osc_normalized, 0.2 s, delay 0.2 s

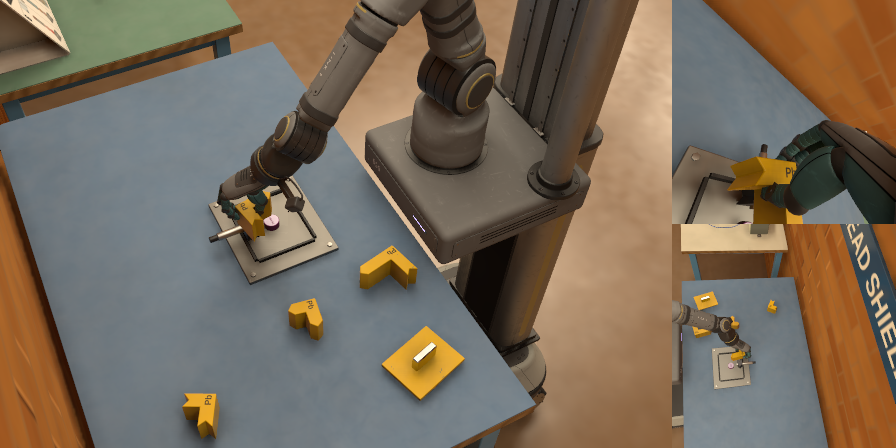R 446 -7 99, -9 -11 -99, 88 -47 -3, 20, tips 13 22 104, 17 55 105, 3 55 105. Base. Camera 678 812 1082, -28 -57 -77, -90 44 0

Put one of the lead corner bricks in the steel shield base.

[-0.015, -0.112, -0.090, 0.006, 0.004, -0.050, 0.87, 0.000, 0.000, 0.000, 0.000, 0.000, 0.000, 0.000, 0.000, 0.000, 0.000, 0.000, 0.000]
